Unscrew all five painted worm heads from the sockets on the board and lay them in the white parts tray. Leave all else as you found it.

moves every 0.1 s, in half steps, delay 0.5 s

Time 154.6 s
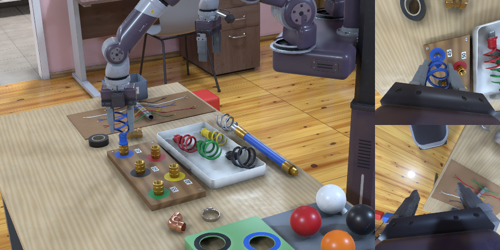C523 R515655758501600500451500413094e563546760 L447672650499600501599501513043e501571663

L509490499499494497500
hold
hold
L509494499501498498513
L509496499501508498500
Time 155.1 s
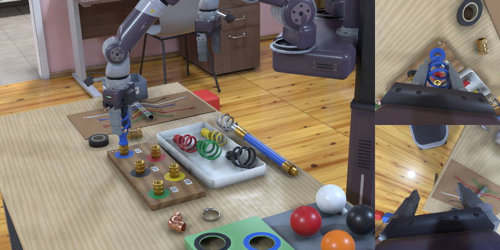C523 R515655758501600500451500413094e563546760 L447672650499600500544500590043e501570663

L504498499500550500500
L500500500500594500500
L499500502500616500500
L502498501500622500500
L504496501500624500500
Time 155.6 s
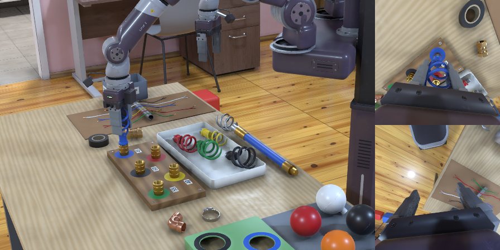C523 R515655758501600500451500413094e563546760 L447672650499600500542500591044e501570663

L504496501500622500500
L504498501500624500500
L502498501500622500500
L502498501500622500500
L504498501500624500500
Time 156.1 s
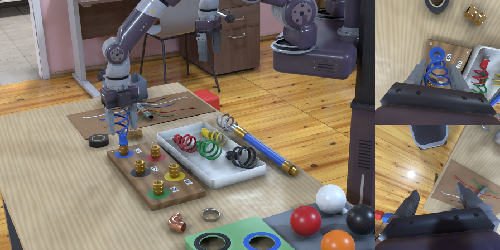C523 R515655758501600500451500413094e563546760 L447672650499600500594500534056e501571663

L504496501500622500500
L502496501500624500500
L502498501500622500500
L504498499500622500500
L504496499500622500500
